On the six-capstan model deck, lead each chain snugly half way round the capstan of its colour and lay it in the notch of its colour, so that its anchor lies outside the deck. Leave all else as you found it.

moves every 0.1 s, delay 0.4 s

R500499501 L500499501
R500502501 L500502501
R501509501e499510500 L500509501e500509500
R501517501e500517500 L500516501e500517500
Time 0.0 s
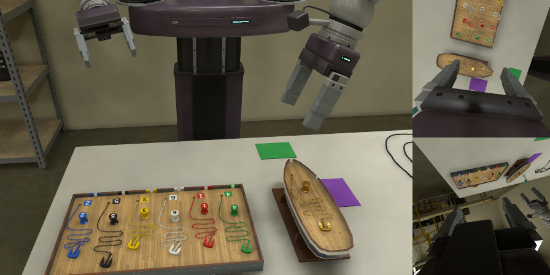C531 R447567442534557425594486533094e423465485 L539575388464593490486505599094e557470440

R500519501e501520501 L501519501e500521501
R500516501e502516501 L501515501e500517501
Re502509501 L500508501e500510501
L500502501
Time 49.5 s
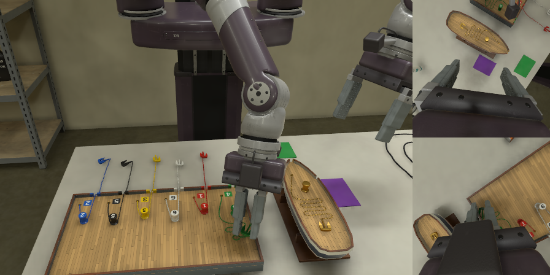C531 R514614354486589457405500532018e496520427 L568583389467593481461504592094e572478444

R495502540502485500500
R495502538502482500500
R496503538502481500500
R497505541503481500500
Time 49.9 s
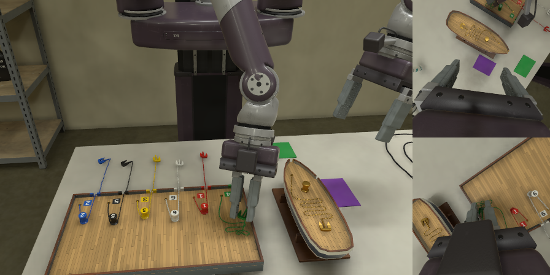C531 R514614366487589456404500528018e498510430 L569583389467593481461504592094e572478444

R498506543503481500500e496493512 Le500500499
R499507543503481500500
R500509543503481500500
R501509541502481501500
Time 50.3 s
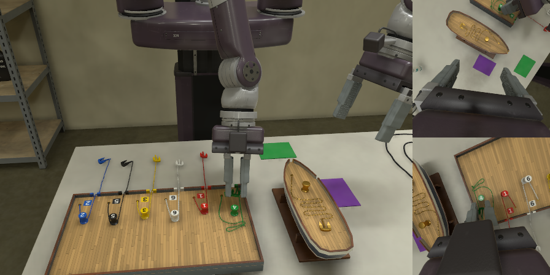C531 R513615381498590456400500504018e497501434 L568583389467593481461504592094e572478444

R501508539502481501500
R502507535502482501500
R502506531502484500500
R501505525501490500500
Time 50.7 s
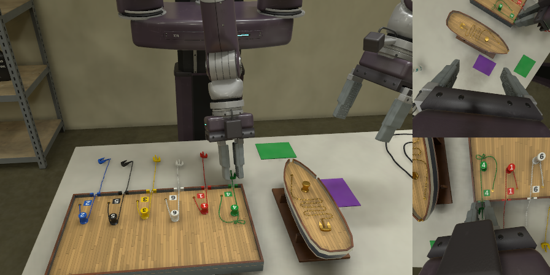C531 R513618399509592461403500477018e495499440 L569583389467593481461504592094e572478444

R500504520500495500500
R499504518
R498503517
R499501511
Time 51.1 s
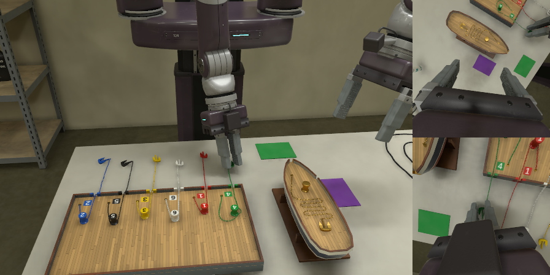C531 R513621414517593467411500454018e495500446 L569583389467593481461504592094e572478444

hold
R499500501
hold
hold
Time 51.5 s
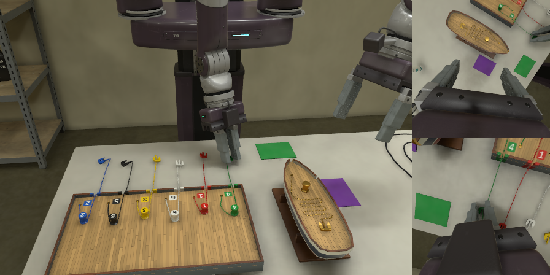C531 R513623421518593468414499450018e496501449 L569583389467593481461504592094e572478444

hold
R499501501
R499503501
R499503501
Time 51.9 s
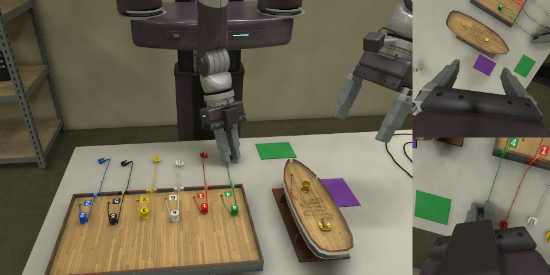C531 R514623422518593468414500450018e497501449 L569583389467593481461505592094e572478444

R499502501500500499510
R499502501500500500509
R499502501500500500500
hold
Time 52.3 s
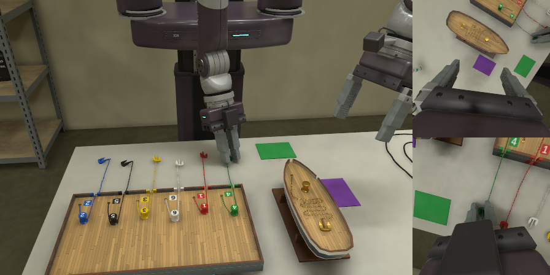C531 R514624422518593468414500450018e497502449 L569583389467593481461505592094e572478444

hold
hold
hold
hold
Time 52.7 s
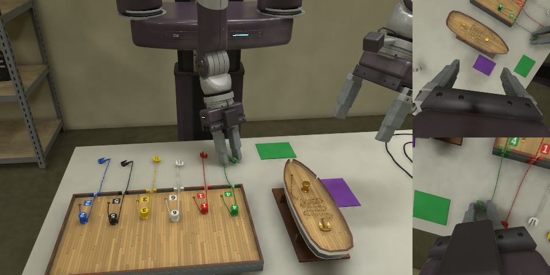C531 R513624422519593467414500450027e497502449 L568583389467593481461505592094e572478444

R499491500
R497479500
R491464497
R484455494
R478451491
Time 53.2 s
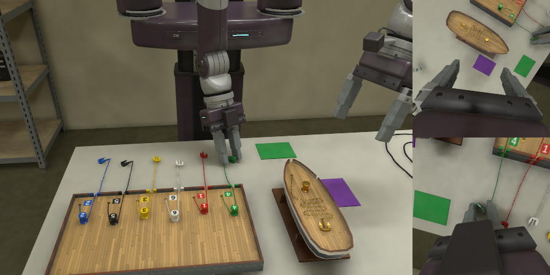C531 R513624422519593467414500450027e497502449 L568583389467593481461505592094e572478444

R475454490
R478463491
R484474493
R491486497
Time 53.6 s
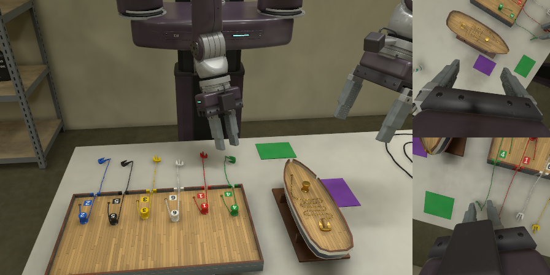C531 R511614422519593468414500450027e491490451 L569583389467593481461504592094e572478444

hold
hold
hold
hold
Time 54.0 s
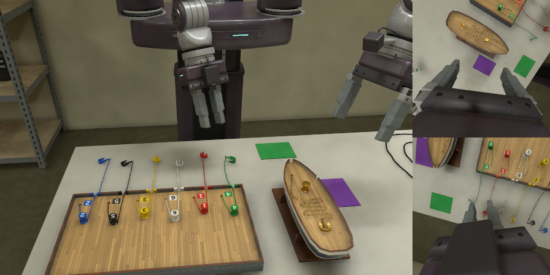C531 R502596418519593468414500450027e480477455 L568583389467593481461504592094e572478444

hold
R499499501
hold
hold
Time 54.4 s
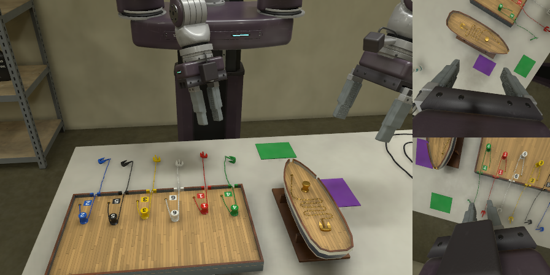C531 R501595417519593468414500450027e479476456 L568583389467593481461504592094e572478444

hold
hold
hold
hold
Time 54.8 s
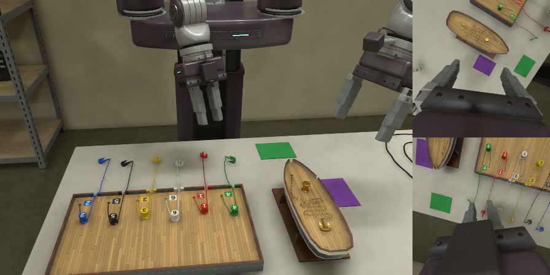C531 R501595417519593468414500450027e479476456 L568583389467593481461505592094e572478444

hold
hold
hold
hold
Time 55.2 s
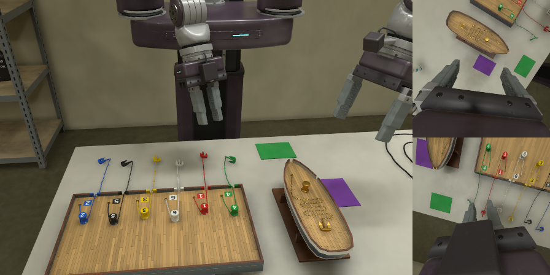C531 R501595417519593468414500450027e479476456 L568583389467593481461505592094e572478444

done
